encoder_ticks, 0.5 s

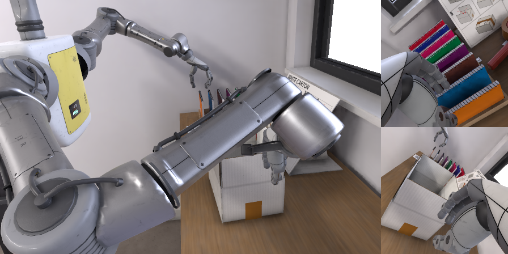R joints 40 65 -25 97 115 -72 -51, 618 -298 1023, 4 26 -97, 15 95 26, 29, tips 15 28 134, 25 74 135, 7 74 136, -11 74 131. L joints 72 106 -94 116 78 -35 33, 541 555 1013, -9 0 -100, -100 3 9, 46, tips 13 -20 134, 24 -82 136, 6 -82 135, -11 -82 131. Torso joints 751. Base. Camera 429 -822 1365, 3 92 -38, 99 -7 -9
2508,2783,1765,3157,3362,1223,1462,29,15,28,134,25,74,135,7,74,136,-11,74,131,2873,3251,981,3363,2940,1654,2423,46,13,-20,134,24,-82,136,6,-82,135,-11,-82,131,751,0,0,2048

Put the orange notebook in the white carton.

2507,2784,1765,3157,3362,1224,1462,30,15,28,134,25,74,135,6,74,136,-11,74,131,2815,3219,960,3346,2850,1718,2489,29,15,-29,134,24,-72,136,6,-73,135,-11,-73,131,751,0,0,2048
